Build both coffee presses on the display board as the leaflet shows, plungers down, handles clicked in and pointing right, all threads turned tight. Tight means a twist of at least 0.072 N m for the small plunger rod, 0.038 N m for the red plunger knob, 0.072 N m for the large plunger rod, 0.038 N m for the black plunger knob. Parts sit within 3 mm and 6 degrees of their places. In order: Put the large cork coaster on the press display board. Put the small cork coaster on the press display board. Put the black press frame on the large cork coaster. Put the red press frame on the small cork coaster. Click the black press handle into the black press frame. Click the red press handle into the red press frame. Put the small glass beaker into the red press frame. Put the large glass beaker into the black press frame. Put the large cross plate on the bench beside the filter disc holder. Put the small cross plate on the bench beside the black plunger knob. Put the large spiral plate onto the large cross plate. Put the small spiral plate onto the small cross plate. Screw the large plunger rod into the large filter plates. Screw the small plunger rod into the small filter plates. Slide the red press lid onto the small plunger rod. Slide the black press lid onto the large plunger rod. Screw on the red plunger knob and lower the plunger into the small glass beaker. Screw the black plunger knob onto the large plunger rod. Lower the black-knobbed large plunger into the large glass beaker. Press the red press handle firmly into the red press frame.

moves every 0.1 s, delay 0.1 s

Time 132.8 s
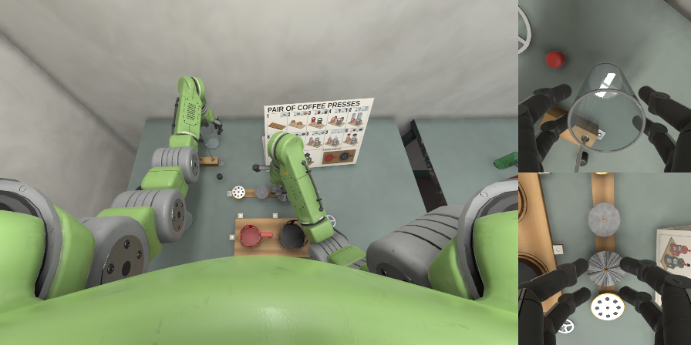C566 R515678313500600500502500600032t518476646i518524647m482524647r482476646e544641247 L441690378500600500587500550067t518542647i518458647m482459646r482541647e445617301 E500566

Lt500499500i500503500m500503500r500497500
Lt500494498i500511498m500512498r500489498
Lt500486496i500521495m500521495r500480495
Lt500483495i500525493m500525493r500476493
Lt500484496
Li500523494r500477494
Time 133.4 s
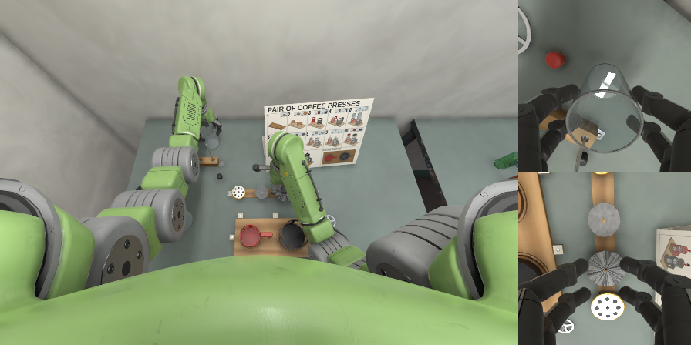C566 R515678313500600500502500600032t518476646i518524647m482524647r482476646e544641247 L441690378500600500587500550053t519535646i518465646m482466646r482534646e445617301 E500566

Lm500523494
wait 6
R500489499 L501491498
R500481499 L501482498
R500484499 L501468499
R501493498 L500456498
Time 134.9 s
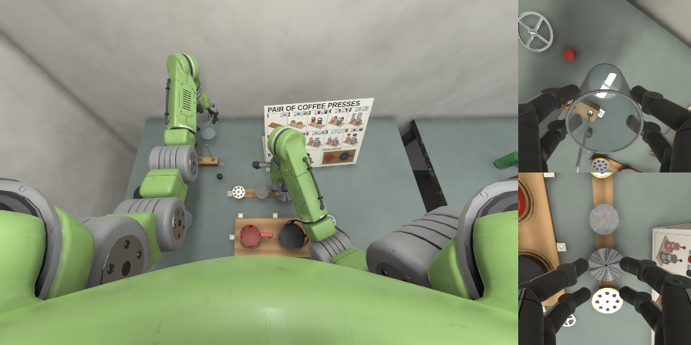C566 R515672313500600500502500600032t518476646i518524647m482524647r482476646e544638248 L441666378500600501587500549053t519535646i518465646m482466646r482534646e445612301 E500566

L501445499
L500458498
L500476498
hold
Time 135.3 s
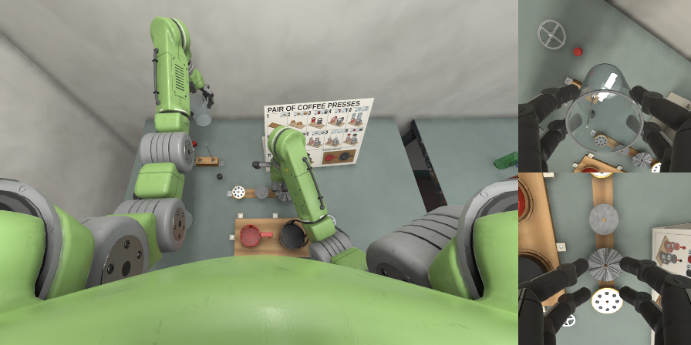C566 R515672313500600500502500600032t518476646i518524647m482524647r482476646e544638247 L441644378500600500587500549053t519535646i518465646m482466646r482534646e445602303 E500566

hold
hold
hold
hold
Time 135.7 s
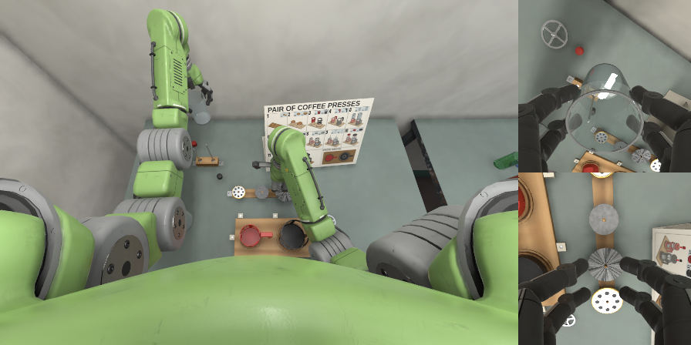C566 R515672313500600500502500600032t518476646i518524647m482524647r482476646e544638247 L441642378500600500587500550053t519535646i518465646m482466646r482534646e445600303 E500566

R500499498 L501499498
hold
hold
hold
B498499500
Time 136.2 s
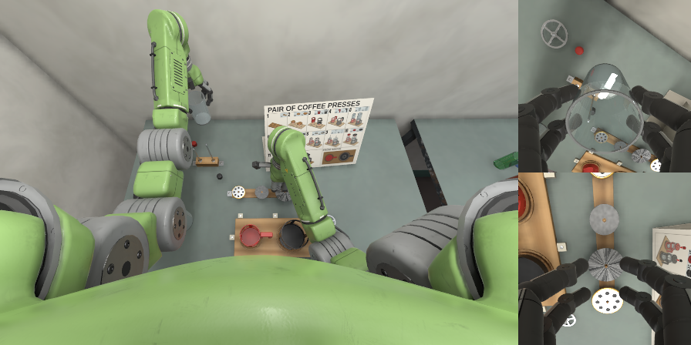C566 R515672313500600500502500600032t518476646i518524647m482524647r482476646e544638247 L441642378500600500587500550053t519535646i518465646m482466646r482534646e445601303 E500566

B491496500
B480492500
B469488501
B459485501
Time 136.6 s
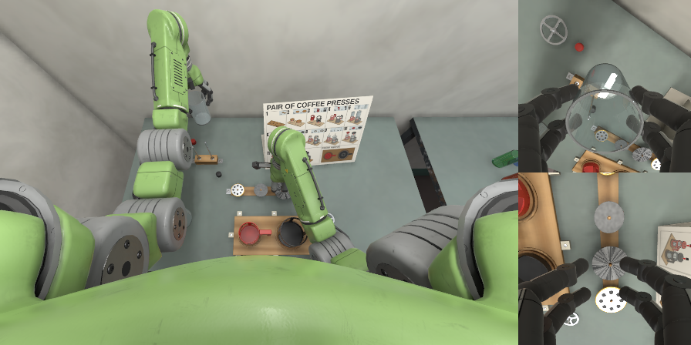C567 R515672312500600499502501600032t518476646i518524647m482524647r482476646e545637246 L442643376500600499587500549053t519535646i518465646m482466646r482534646e445600302 E500566

B451481501
B444478501
B439476501
B436475501
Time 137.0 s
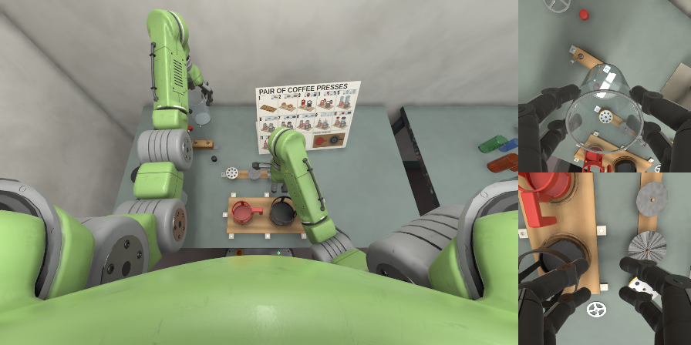C566 R515672313500600500502500600032t518476646i518524647m482524647r482476646e543638250 L441642377500600500587500549053t519535646i518465646m482466646r482534646e444601306 E500566

B434475501
B435475502
B437475501
B440476501
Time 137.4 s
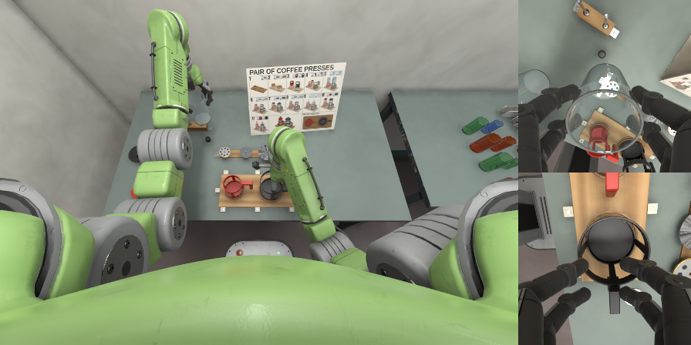C566 R515672313500600500502500600032t518476646i518524647m482524647r482476646e543638251 L441642378500600500587500550053t519535646i518465646m482466646r482534646e443601307 E500566

B445479501
B453482501
B462485501
B471489501
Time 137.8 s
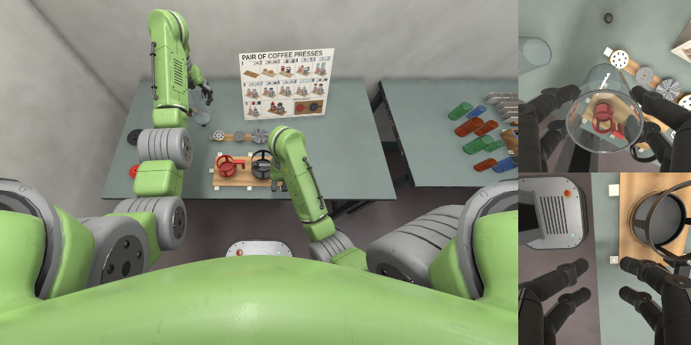C566 R515672314500600500502500600032t518476646i518524647m482524647r482476646e542638251 L441642379500600500587500550053t519535646i518465646m482466646r482534646e443601307 E500566

B482493500
B492497500
hold
Li501523494m501524494r501477494
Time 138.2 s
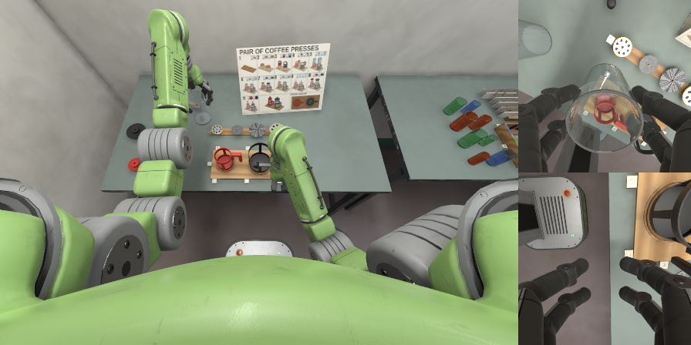C566 R515672314500600500502500600032t518476646i518524647m482524647r482476646e543638249 L441642379500600500587500550053t519535646i518465646m482466646r482534646e444601305 E500566

Li501523494m501524494r501477494
R500499498 Li501523494m501524494r501477494
Li501523494m501523494r501477494
Li501523494m501523494r501477494
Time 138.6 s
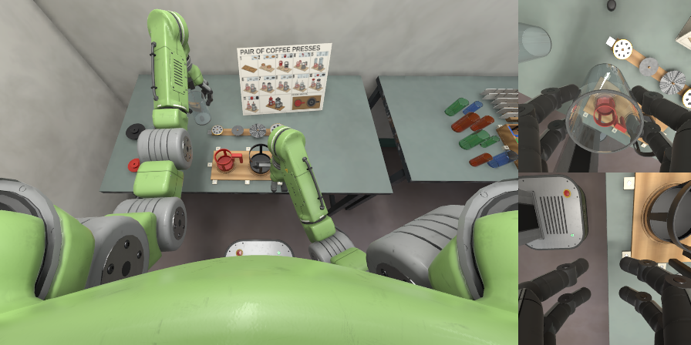C567 R515672313500600500502500600032t518476646i518524647m482524647r482476646e544637247 L441642377500600500587500549053t519535646i518465646m482466646r482534646e445600303 E500566

Lt499485497i501523494m501524494r501477494
Li501523494m501524493r501477494
Li501523494m501524494r501477494
Lt500485497i501523494m501524494r501477494
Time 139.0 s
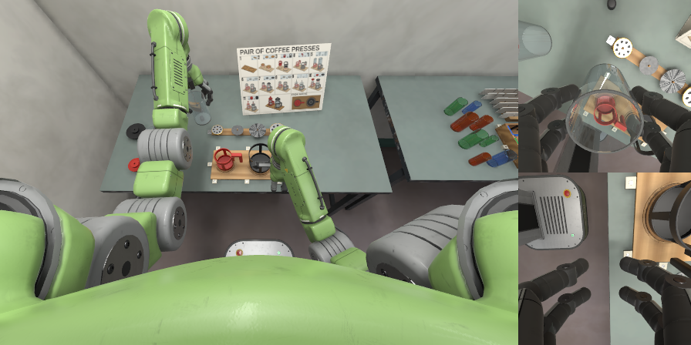C566 R515672314500600500502500600032t518476646i518524647m482524647r482476646e544638248 L441642378500600500587500550054t518535646i518465646m482466646r482534646e445601304 E500566

L505502496500496500500i501523494m501523494r501477494
L513509492500488500500i501523494m501523494r501477494
L523517488500479500500i501523494m501523494r501477494
L531524485500471500500i501523494m501523494r501477494
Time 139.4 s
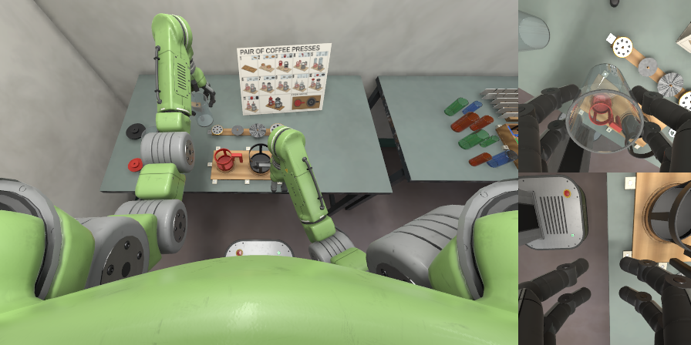C566 R515672313500600500502500600032t518476646i518524647m482524647r482476646e544638247 L444645376500600500581500559054t519535646i518465646m482466646r482534646e446602302 E500566

L535528484500466500500i501523494m501523494r501477494
L536529483500465500500i501523494m501523494r501477494
L532526484500469500500i501523494m501523494r501477494
L525520487500475500500i501523494m501523494r501477494
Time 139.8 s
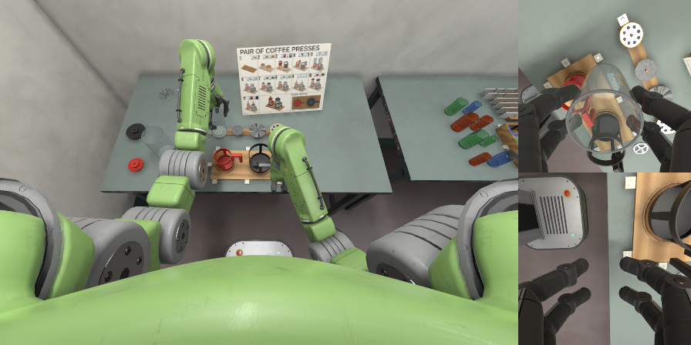C566 R515672313500600500502500600032t518476646i518524647m482524647r482476646e544638247 L458656370500600500546500589054t519535646i518465646m482466646r482534646e451613297 E500566

L516513492500484500500i501523494m501523494r501477494
L507505496500492500500i502523494m502523494r502477494
Li502523494m502523494r502477494
Li502523494m502523494r502477494
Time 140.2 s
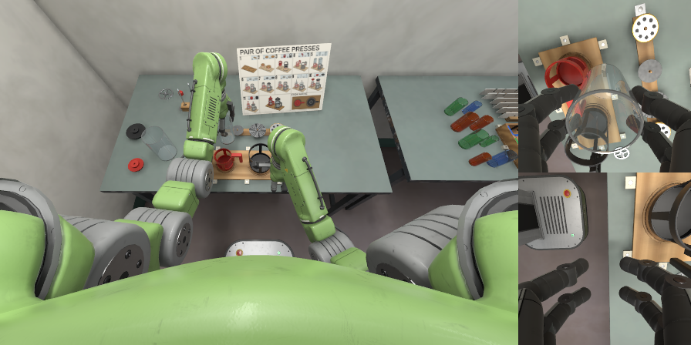C566 R515672313500600500502500600032t518476646i518524647m482524647r482476646e544638248 L464662368500600500527500596054t519535646i518465646m482466646r482534646e454619294 E500566

Li502523494m502523494r502477494
Li502523494m502523494r502477494
L499498496i502523494m502523493r502477494
L497499485503500500500i502523494m502523493r502477494
L494500471506500500500i502523494m502523494r502477494
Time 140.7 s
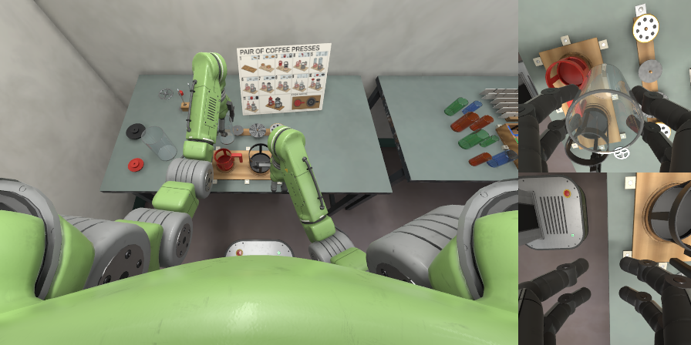C566 R515672313500600500502500600032t518476646i518524647m482524647r482476646e544638247 L463661367500600500527500596053t519535646i518465646m482466646r482534646e454619293 E500566

L491501459508500500500i502523494m502523494r502477494
L490501454508500500500i502523494m502523494r502477494
L492504460506500500500i502523494m502523494r502477494
L495507471504500501500i502523494m502523494r502477494
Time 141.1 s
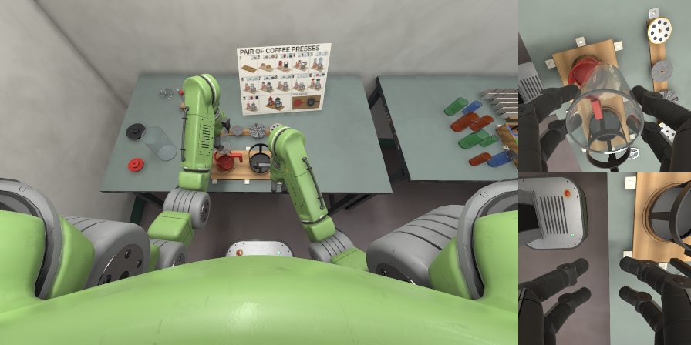C566 R515672313500600500502500600032t518476646i518524647m482524647r482476646e544638248 L460662351500599511527489596053t519535646i518465646m482466646r482534646e452628276 E500566

L498509486i502523494m502523494r502477494
L500509495i502523494m502523494r502477494
L501507498i502523494m502523494r502477494
L500505496i502523494m502523494r502477494
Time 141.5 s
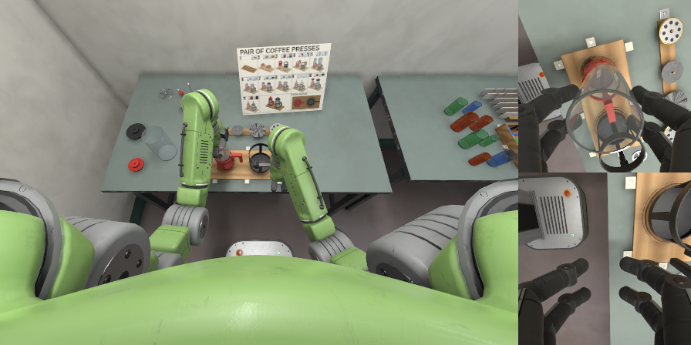C566 R515672314500600500502500600032t518476646i518524647m482524647r482476646e544638248 L459666346499599514527487595053t519535646i518465646m482466646r482534646e451632267 E500566

L500503495i502523494m502523494r502477494
L500503496499500500500i502523494m502523494r502477494
L500503501496500500500i502523494m502523494r502477494
L500503507493500500500i502523494m502523494r502477494
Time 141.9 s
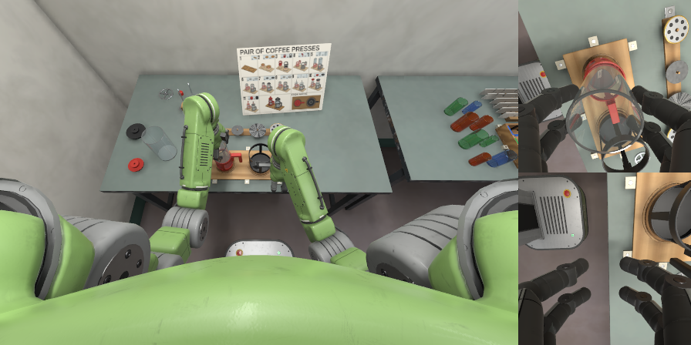C566 R515672314500600500502500600032t518476646i518524647m482524647r482476646e544638248 L459668345499599512527488595053t519535646i518466646m482466646r482534646e451633266 E500566

L500503510491500500500i502523494m502523494r502477494
L500502509491500500500i502523494m502523494r502477494
L500500505494500500500i502523494m502523494r502477494
Li502523494m502523494r502477494
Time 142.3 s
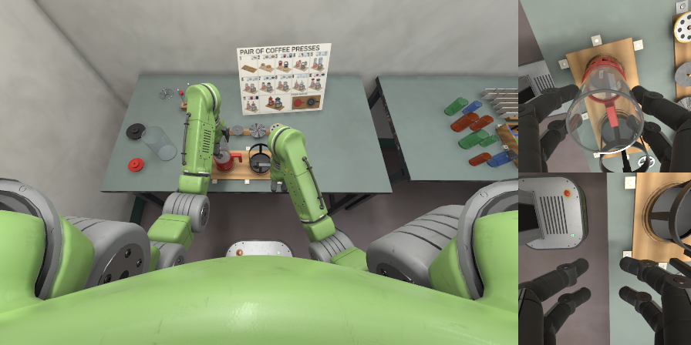C566 R515672314500600500502500600032t518476646i518524647m482524647r482476646e544638248 L459669348499600500527500596053t519535646i518466646m482466646r482534646e451629274 E500566

Li502523494m502523494r502477494
L500499497501500500500i502523494m502523494r502477494
Li502523494m502523494r502477494
Li502523494m502523494r502477494
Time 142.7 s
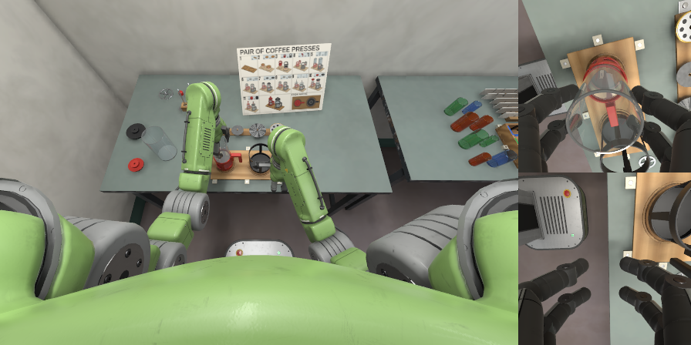C566 R515672314500600500502500600032t518476646i518524647m482524647r482476646e544638248 L459669348499600500527501596053t519535646i518466646m482466646r482534646e451628275 E500566

Li502523494m502523494r502477494
Li502523494m502523494r502477494
L500499500i502523494m502523494r502477494
Li502523494m502523494r502477494
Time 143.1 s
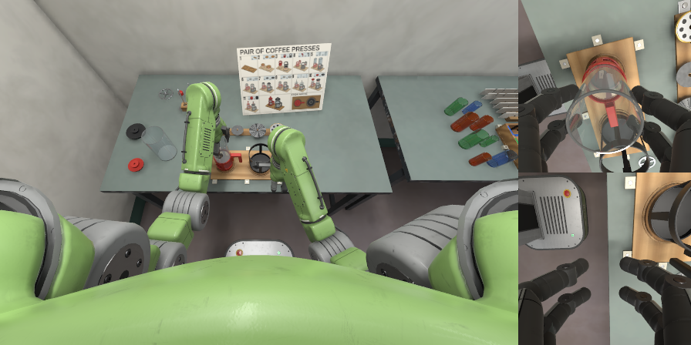C566 R515672313500600500502500600032t518476646i518524647m482524647r482476646e544638248 L459669348499600500527501596053t519535646i518466646m482466646r482534646e451628275 E500566

Li502523494m502523494r502477494
Li502523494m502523494r502477494
Li502523494m502523494r502477494
Li502523494m502523494r502477494
L500504499i502523494m502523494r502477494
L500513499i502523494m502523494r502477494
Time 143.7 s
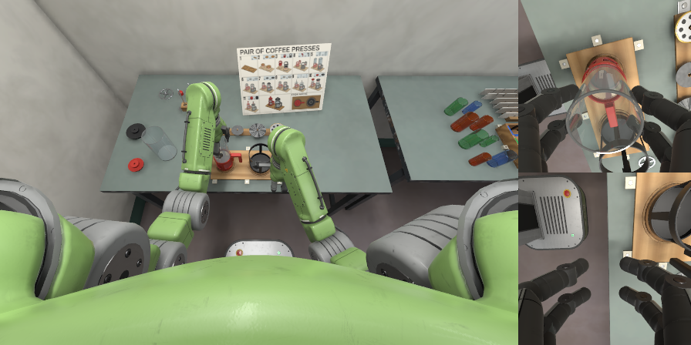C566 R515672314500600500502500600032t518476646i518524647m482524647r482476646e544638248 L459669349499600500527500596053t519535646i518466646m482466646r482534646e451628275 E500566

L500520499t499485497i502523494m502523494r502477494
L501523498i502523494m502523494r502477494
L500519498i502523494m502523494r502477494
L500513499i502523494m502523494r502477494
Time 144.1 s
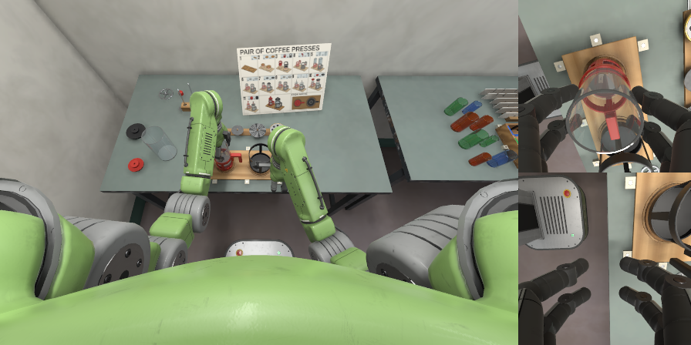C566 R515672314500600500502500600032t518476646i518524647m482524647r482476646e544638248 L459678349499600499527501596054t518535646i518466646m482466646r482534646e451631274 E500566

L500507499i502523494m502523494r502477494
L501506499i502523494m502523494r502477494
L500503499i502523494m502523494r502477494
L500501499i502523494m502523494r502477494
